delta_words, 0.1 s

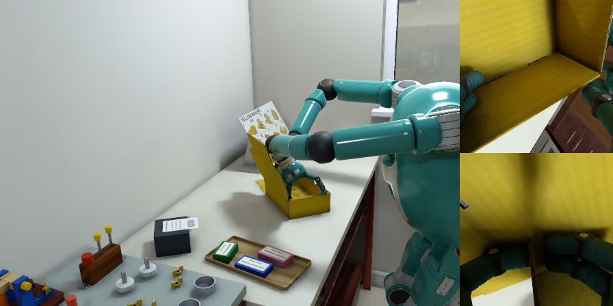R 147 693 1553, -31 95 -3, -15 -8 -98, 12, tips 0 -14 125, 12 16 125, -12 15 130. L 246 628 1363, 49 86 -15, 87 -49 0, 105, tips 0 56 146, 12 -61 147, -12 -70 143. Base. Camera 693, -2 30 95, 100 7 0

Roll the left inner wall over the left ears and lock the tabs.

R right 2 down 18 away 3 tipaway 0 open 6t500497505i500503505m500500500 L left 3 up 1 away 3 ccw 5 open 3t500505499i500500500m500503502 B500500500
